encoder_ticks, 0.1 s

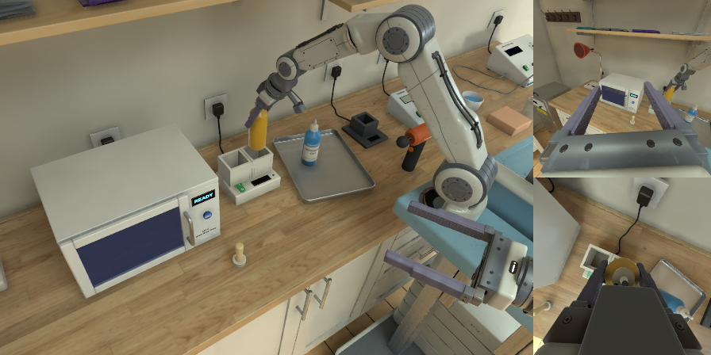R joints 71 35 95 0 24 0, 463 -727 232, 14 -42 -90, -95 -32 0, 52. L joints -11 -2 132 111 61 55, 643 -89 513, 40 -91 -7, -90 -41 16, 80. Torso joints 871. Camera 1011 72 937, -43 -57 -70, -83 56 6
2860,2448,3124,2051,2322,2046,52,1923,2027,3550,3310,2746,2673,80,871

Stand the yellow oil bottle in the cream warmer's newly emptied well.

2861,2452,3125,2052,2316,2045,48,1923,2027,3550,3310,2746,2673,80,871
